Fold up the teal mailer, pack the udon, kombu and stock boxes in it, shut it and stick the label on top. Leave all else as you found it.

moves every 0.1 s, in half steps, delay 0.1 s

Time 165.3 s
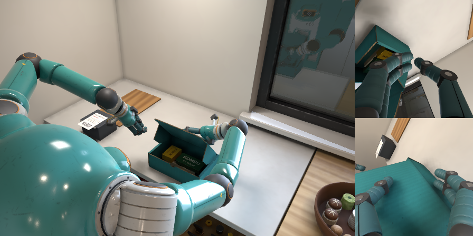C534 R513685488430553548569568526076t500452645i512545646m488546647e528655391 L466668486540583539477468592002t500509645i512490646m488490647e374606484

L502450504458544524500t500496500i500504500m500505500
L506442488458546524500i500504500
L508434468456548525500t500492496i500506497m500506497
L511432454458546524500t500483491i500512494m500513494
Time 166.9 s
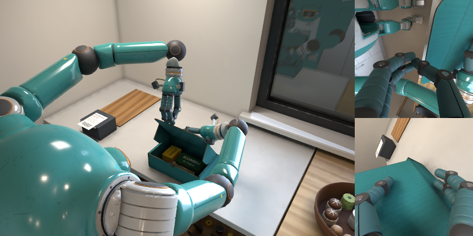C534 R513685488430553548569568526076t500453645i512545646m488546647e528656391 L496642458495588453551543575000t500504644i512495646m488495646e425596476

hold
hold
L500500502
Rt500501501
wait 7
Rt500500499
hold
hold
hold
hold
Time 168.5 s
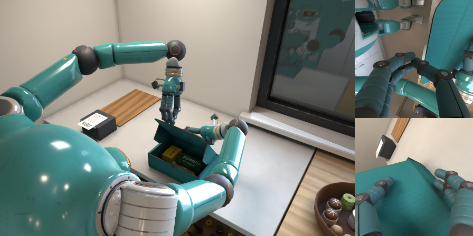C534 R513685488430553548569568526076t500453645i512545646m488546647e528656391 L496642458495588453551543575000t500503645i512495646m488495646e425596476

hold
hold
hold
hold
Rt500500501
hold
hold
hold
hold
hold
hold
hold
hold
Rt500500499
hold
hold
hold
hold
hold
hold
hold
Rt500500501
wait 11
Rt500500499
hold
hold
hold
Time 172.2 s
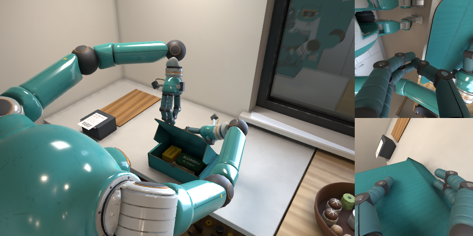C534 R513685488430553548569568526076t500453645i512545646m488546647e528656391 L496642458495588453551543575000t500503645i512495646m488495646e425596476

hold
hold
hold
Rt500500501
hold
hold
hold
hold
hold
hold
hold
hold
hold
hold
hold
hold
hold
Rt500500499
hold
hold
hold
hold
hold
Rt500500501
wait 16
Rt500499499
hold
hold
hold
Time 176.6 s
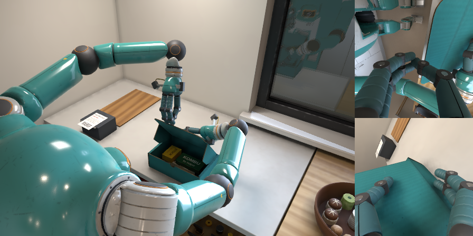C534 R513685488430553548569568526076t500453645i512545646m488546647e528656391 L496642458495588453551543575000t500503645i512495646m488495646e425596476

hold
hold
Rt500500501
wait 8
R502500498498500500500 L498512496
R502500498498500502500 L494524492
R504500498498500502500 L494530492502500498500
